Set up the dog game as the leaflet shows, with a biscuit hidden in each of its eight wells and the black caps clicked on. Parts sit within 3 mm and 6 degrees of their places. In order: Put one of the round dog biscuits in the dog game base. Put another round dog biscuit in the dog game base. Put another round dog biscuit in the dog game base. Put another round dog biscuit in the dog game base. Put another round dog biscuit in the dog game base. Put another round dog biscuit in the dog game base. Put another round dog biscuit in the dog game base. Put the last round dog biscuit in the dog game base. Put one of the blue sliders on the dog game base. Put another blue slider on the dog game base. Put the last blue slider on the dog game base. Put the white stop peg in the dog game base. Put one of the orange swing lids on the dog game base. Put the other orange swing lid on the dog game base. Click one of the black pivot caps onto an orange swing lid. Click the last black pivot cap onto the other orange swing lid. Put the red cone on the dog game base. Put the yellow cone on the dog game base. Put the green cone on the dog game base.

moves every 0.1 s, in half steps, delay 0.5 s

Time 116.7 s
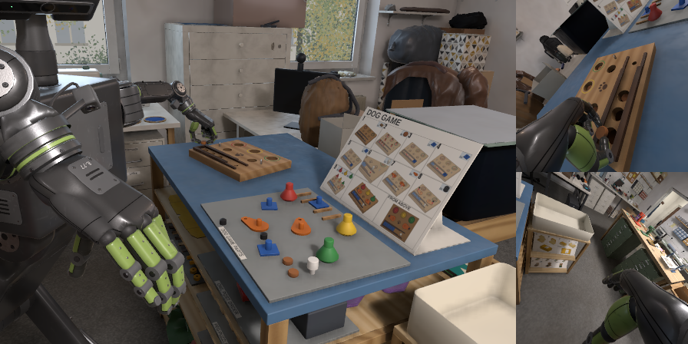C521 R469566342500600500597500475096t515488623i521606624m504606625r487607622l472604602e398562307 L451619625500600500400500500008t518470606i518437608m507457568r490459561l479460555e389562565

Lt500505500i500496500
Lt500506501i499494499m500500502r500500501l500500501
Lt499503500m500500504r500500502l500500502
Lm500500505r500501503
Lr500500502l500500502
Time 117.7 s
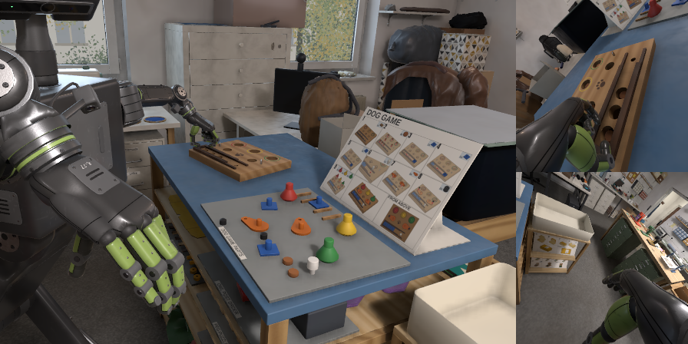C521 R469566342500600500597500475096t515488623i521606624m504606625r487607622l472604602e398562307 L451621625500600500400500500017t517476606i517431607m507457573r490460564l478460558e390564565

hold
Ll501500501
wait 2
L509486489t500502500i500499500
L521476474
L541480449i500499500
L556488426498500501500
L565494413
L566498410
L564500411
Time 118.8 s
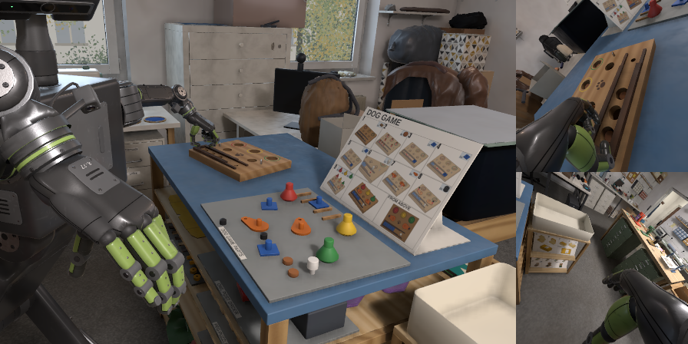C521 R469566342500600500597500475096t515488623i521606624m504606625r487607622l472604602e398562307 L452620623500600500400500500018t517477606i517430607m506457574r490460566l479461560e388562564

L562500409
L559498408500500500500
L557498407
L556498405
L554498404
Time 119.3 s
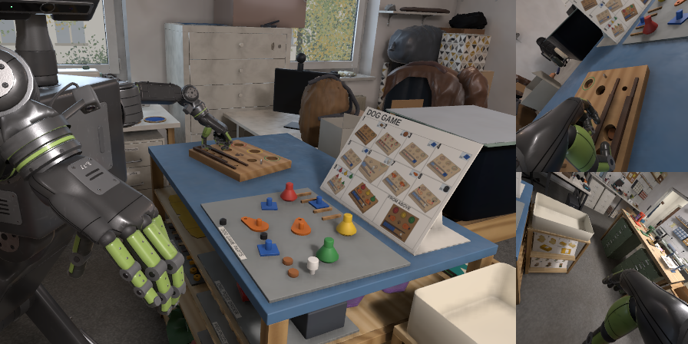C521 R469566342500600500597500475096t515488623i521606624m504606625r487607622l472604602e398562307 L468618603500600500400500500019t517477606i517429607m506457574r490460566l479461560e385557563

L551500402e536480514
L549500403e542492514
L547498401e547500515
L544498400e553510515
L542498401e559516515
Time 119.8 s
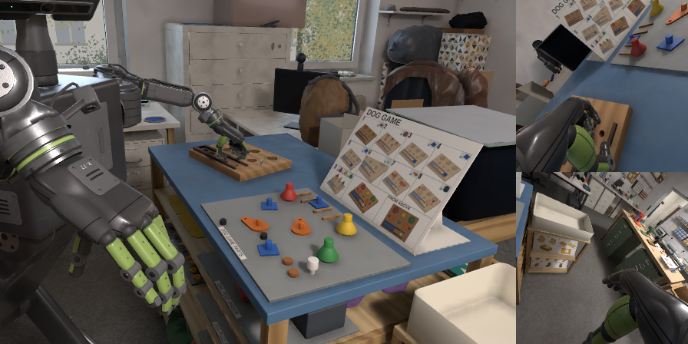C521 R469566342500600500597500475096t515488623i521606624m504606625r487607622l472604602e398562307 L484618577500600500400500501019t517477606i517429607m506457574r490460566l479461560e390549566

L542500401
L540498399
L537498398
L535498397
L533500397
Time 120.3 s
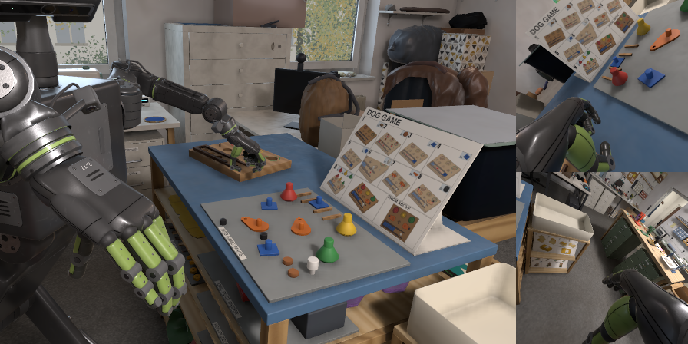C521 R469566342500600500597500475096t515488623i521606624m504606625r487607622l472604602e398563307 L497618550500600500400500501019t517477606i517429607m506457574r490460566l479461560e404550570

L530500396
L528498395
L523498394
L521498395
L521498395e616502441
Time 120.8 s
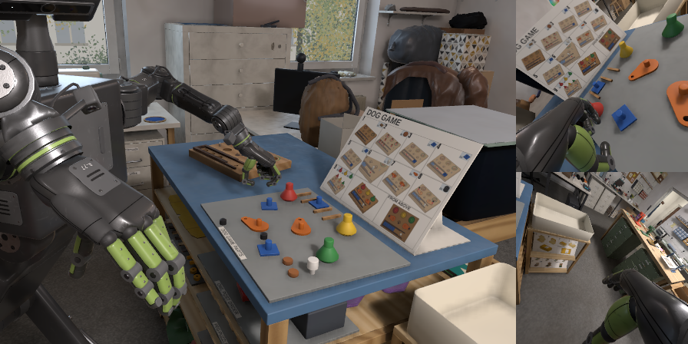C521 R469566342500600500597500475096t515488623i521606624m504606625r487607622l472604602e398563307 L508618522500600500400500501019t517477606i517429607m506457574r490460566l479461560e429553571

L520498395
L517498394
L513500393
L511498394500500500500
L509498396e574504403
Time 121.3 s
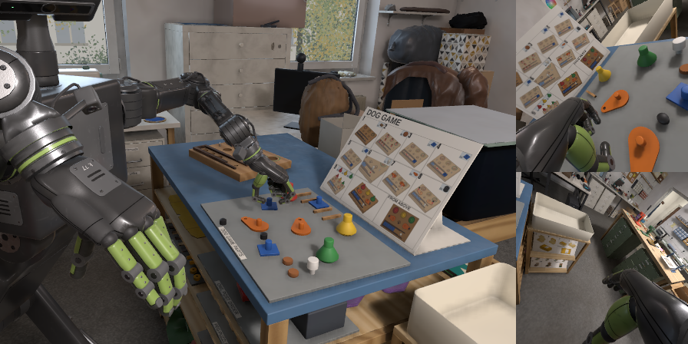C521 R470566341500600500597500475096t515488623i521606624m504606625r487607622l472604602e398563307 L515618493500600499400500501019t517477606i517429607m506457574r490460566l479461560e461555560

L509500401e564498402
L505504410500500500500
L503514442
L500520475
L498514494
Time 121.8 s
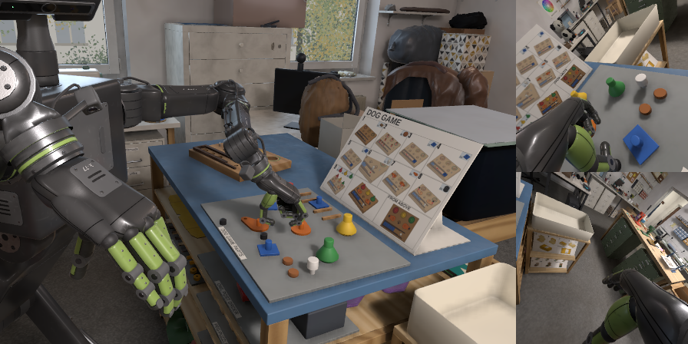C521 R470567341500600500597500475096t515488623i521606624m504606625r487607622l472604602e398563307 L520618467500600500400500500019t517477606i517429607m506457574r490460566l479461560e482557542

hold
hold
hold
hold
hold
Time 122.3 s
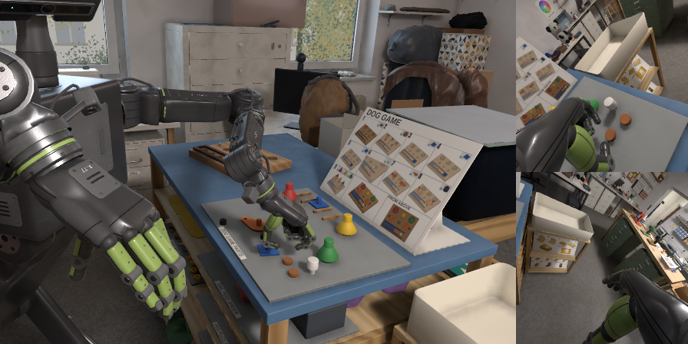C521 R470567341500600500597500475096t515488623i521606624m504606625r487607622l472604602e398563307 L522622447500600500400500500019t517477606i517429607m506457574r490460566l479461560e493559523

L497498505
L496498508
hold
hold
hold
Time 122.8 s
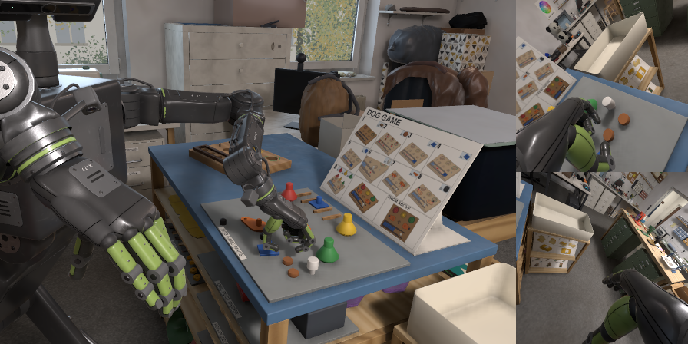C521 R470566341500600500597500475096t515488623i521606624m504606625r487607622l472604602e398563307 L522622447500600500400500500019t517477606i517429607m506457574r490460566l479461560e493559523

L503518501
L506534500
L504536501
L501528502
L498514501
